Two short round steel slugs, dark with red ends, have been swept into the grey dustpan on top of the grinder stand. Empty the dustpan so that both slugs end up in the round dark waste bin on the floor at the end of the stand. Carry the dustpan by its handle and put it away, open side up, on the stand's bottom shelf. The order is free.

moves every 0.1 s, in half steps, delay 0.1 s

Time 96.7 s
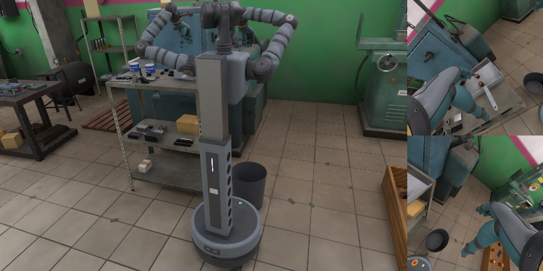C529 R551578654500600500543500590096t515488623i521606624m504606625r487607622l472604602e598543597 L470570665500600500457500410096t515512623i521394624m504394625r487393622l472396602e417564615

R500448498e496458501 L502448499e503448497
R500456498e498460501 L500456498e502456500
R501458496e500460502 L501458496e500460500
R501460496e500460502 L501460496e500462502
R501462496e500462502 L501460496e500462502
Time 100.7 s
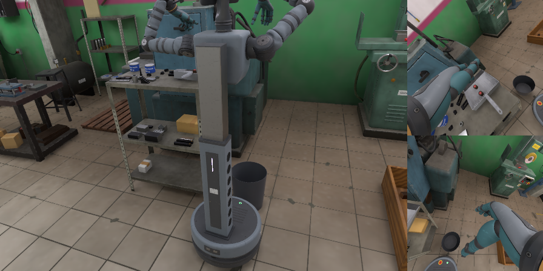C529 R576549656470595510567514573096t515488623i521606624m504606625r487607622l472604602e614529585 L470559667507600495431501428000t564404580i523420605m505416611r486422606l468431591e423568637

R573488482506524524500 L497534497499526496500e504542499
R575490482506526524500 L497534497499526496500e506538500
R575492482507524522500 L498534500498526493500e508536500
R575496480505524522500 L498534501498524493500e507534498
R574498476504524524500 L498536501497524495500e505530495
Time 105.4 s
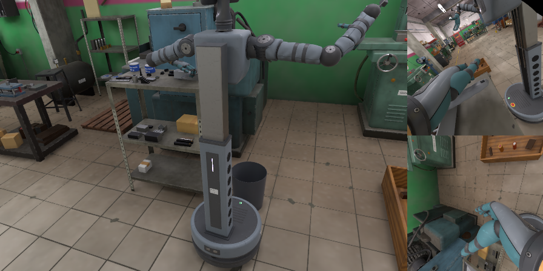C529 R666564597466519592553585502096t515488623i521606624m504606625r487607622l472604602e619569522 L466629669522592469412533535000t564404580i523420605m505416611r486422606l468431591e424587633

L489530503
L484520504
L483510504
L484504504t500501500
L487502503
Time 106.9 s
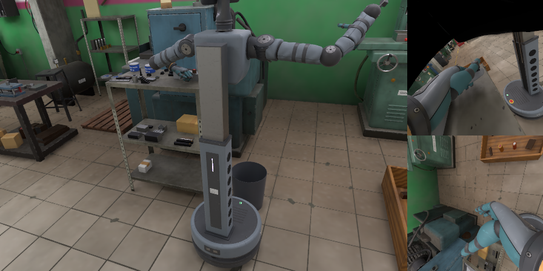C529 R666564597466519592553585502096t515488623i521606624m504606625r487607622l472604602e619569522 L462636671522593470412532536000t566405579i522443589m506441590r488446585l469435588e427590634

L498500500i500503496m500502496r500502496l500504497
L498494500i500503496m500502496l501504497
L498486500500500498500r500502497e493484504
L498474501503500497500i500502496m500502496r500502497e485470500
L498462501505498495500i500502496m500502496l500502499
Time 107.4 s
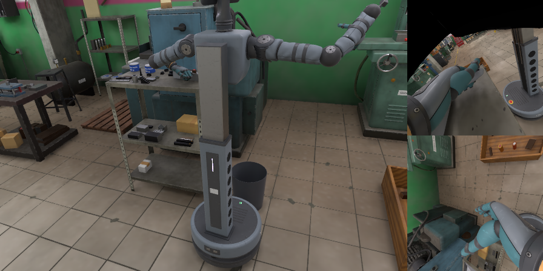C529 R666564597466519592553585502096t515488623i521606624m504606625r487607622l472604602e619569523 L462634671522592469413533536000t565403577i522447586m505446585r488449582l470440584e426587635

L500452500508498494500i500502496r500501496
L502446500510500494500i500502496m500502496r500501496l500502499
L501450502510500494500i500502496m500502496r500501496
L501456502510500494500i500502496r500501496l500502499
L500464500510500494500i500502496m500502496r500501496
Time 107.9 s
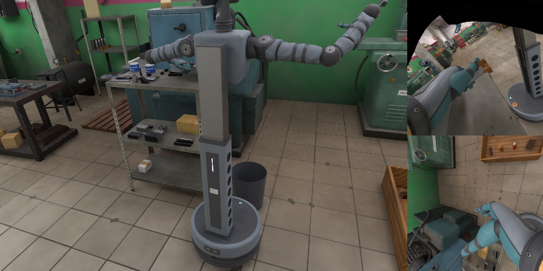C529 R665564597466519592553585502096t515488623i521606624m504606625r487607622l472604602e619569523 L462622671525592471414535536000t564403577i522449585m505448584r488452580l470442583e423581634

L500468500509500496500i500502496r500501496l500502499
L500480502509500498500i500502496m500502496r500501496
L500490502i500502496m500502495r500501496l500501499
L500496500507500498500r500501496l501501499
L500496500509500498500i500502496r500501495l501501499
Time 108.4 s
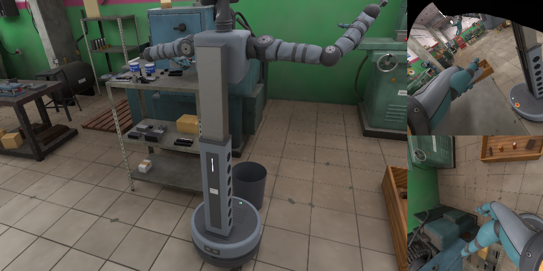C529 R665564597466519592553585502096t515488623i521606624m504606625r487607622l472604602e619569523 L462618671526593473414535537000t564403577i522450584m505450582r488454579l470445582e422579633

L500496502511500499500i500502496m500501495l500501499
Lm500501495l500502499
L500496500509500498500i500502496r500500495l500501499
L513498491m500501495l500501499
L532500479509500498500r500500495l500501499e489480493
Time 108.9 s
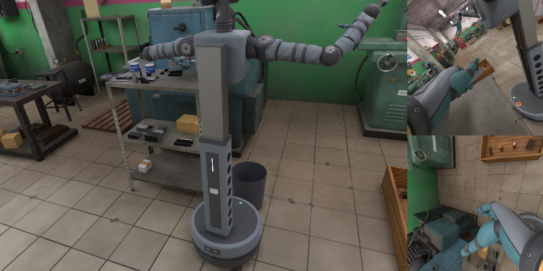C529 R665564597466519592553585502096t515488623i521606624m504606625r487607622l472604602e619569523 L463618671527593475414535537000t564403577i522452583m505452582r489456577l470446581e421578633

L552500468m500501496r500500496l500501499e489494485
L564500461509500498500l500501499
L574504455m500501496r500500496l500501499
L579506450509502496500l500501499
L581508449e502518492
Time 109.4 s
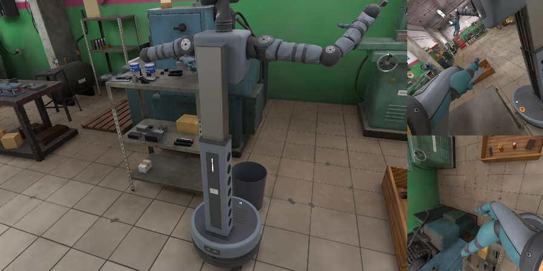C529 R665564597466519592553585502096t515488623i521606624m504606625r487607622l472604602e619569522 L481620659527593476415535539000t564403577i522452583m505453581r489458577l470448579e419580627

L584508447l500501499e502508499
L582510445509500496500i500501497r500500496
L582512445511502497500
L580514444511502497500l500501499
L578518444511502497500
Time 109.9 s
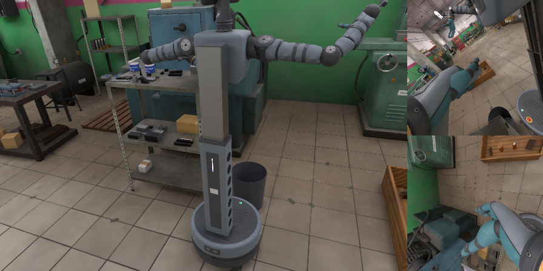C529 R666564597466519592553585502096t515488623i521606624m504606625r487607622l472604602e619569522 L504624643527594478416534541000t564403577i522453583m505453581r489458576l470449579e420583628

L578522444512504495500
L575526443512506495500i500501497
L567536439511506497500l501501499
L562544437511506497500
L556554442511504497500
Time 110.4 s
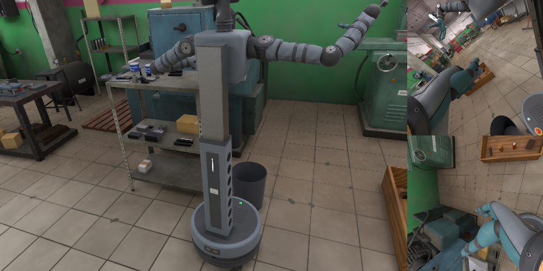C529 R666564597466519592553585502096t515488623i521606624m504606625r487607622l472604602e619569522 L524634627527594479419534547000t564403577i522453583m505453581r489458576l471450578e430601630

L553562447511502497500
L549568453l500501499
L546572458507496498500
L544574464504494499500
L541574467502494499500
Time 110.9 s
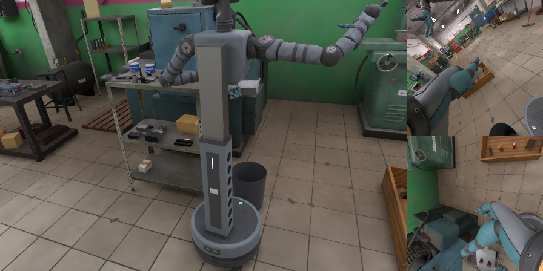C529 R666564597466519592553585502096t515488623i521606624m504606625r487607622l472604602e619569522 L537652615528594481418534547000t564403577i522453583m505453581r489458576l471451577e440614624

L536570472502494499500
L531566475502494500500
L525556482504494501500
L522548485504494499500
L518540488504496499500l500501499
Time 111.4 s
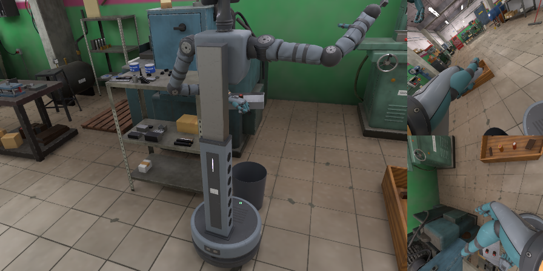C529 R666564597466519592553585502096t515488623i521606624m504606625r487607622l472604602e619569522 L547672608528593478415535540000t564403577i522453583m505453580r489458576l471451577e452624616

L513532491504496499500
L507518496
hold
hold
hold
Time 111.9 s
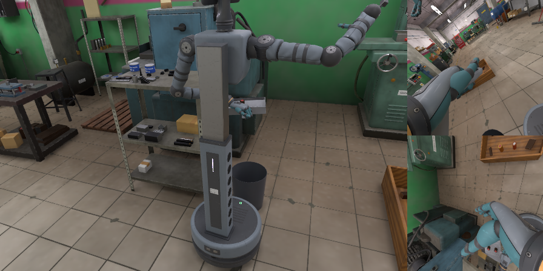C529 R666564597466519592553585502096t515488623i521606624m504606625r487607622l472604602e619569522 L550677606529593478415536538000t564403577i522453583m505453580r489458576l471452577e454626614

hold
hold
L495498503
hold
hold
hold
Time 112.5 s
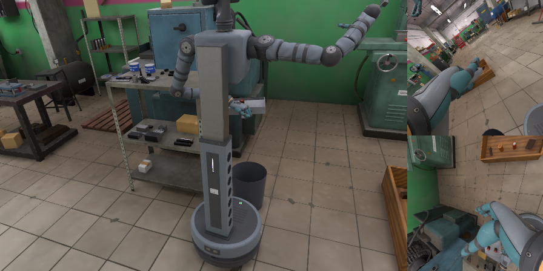C529 R666564597466519592553585502096t515488623i521606624m504606625r487607622l472604602e619569522 L549677607529593478415535538000t564403577i522453583m505453580r489459576l471452577e454625614

hold
R496504499 L498502500
R496512499e500512500 L498510501e502514499
R497520497e501522502 L498518501e502526499
R497524497e501530502 L496524499e500532498
R496530499e501534502 L496530499e500536500
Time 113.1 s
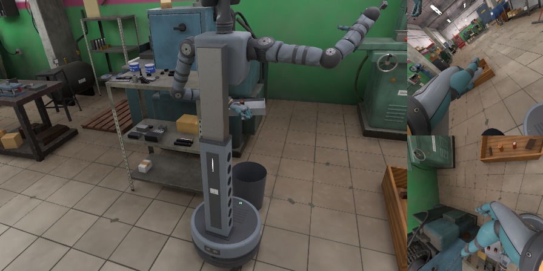C529 R666567597466519592553585502096t515488623i521606624m504606625r487607622l472604602e618571522 L549680607529593478415535538000t564403577i522453583m505453580r489459576l471452577e454628614

R496538499e501540502 L496538501e502540500
R496546499e498542500 L498544501e504542499
R496550499e497542495 L498548500e505542497
R496546499e499542498 L498544500e502542499
R496540499e501542502 L496538499e500542500
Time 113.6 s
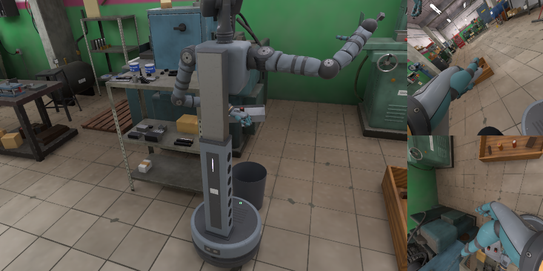C529 R666580597466519592553585502096t515488623i521606624m504606625r487607622l472604602e618585522 L549693607529593478415535538000t564403577i522453583m505453580r489459576l471452577e455641614

R496538499e501540502 L496538501e500542500
R496540499e500540500 L496540501e502542499
R497538497e501540502 L498538501e502542499
R497538497e501540502 L498536500e502542500
R496540499e502540500 L498538500e502542500
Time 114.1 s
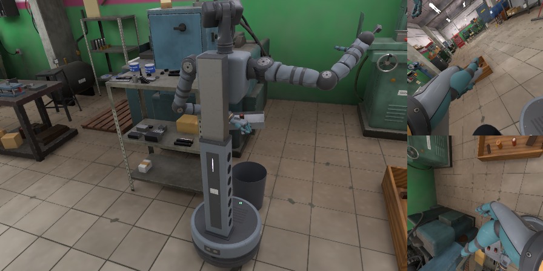C529 R666590597466519592553585502096t515488623i521606624m504606625r487607622l472604602e618594522 L549703607529593478415535538000t564403577i522453583m505453580r489459576l471452577e455651614

R496538499e501540502 L496538501508500500500e500542500
R496538499e501542502 L496540501e500542498
R498538500e501540502 L498538501e500542498
R496540499e500540500 L498538500e502542499
R496540499e500540500 L498538500e502542500
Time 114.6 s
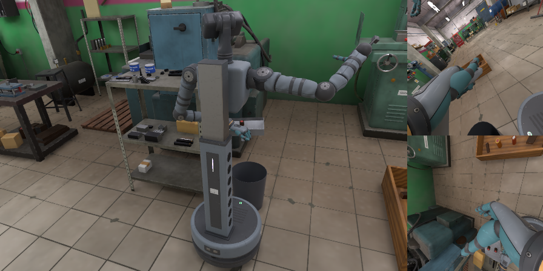C529 R666602597466519592553585502096t515488623i521606624m504606625r487607622l472604602e618606522 L549715607528593478414535538000t564403577i522453583m505453580r489459576l471452577e455662614

R496540499e500542500 L498540500e502542500
R498538500e501542502 L498538501e500542500
R499540498e501542502 L498538501e500542498
R497542497e500542500 L496540501e500542498
R496542499e500542500 L496540499e500542498
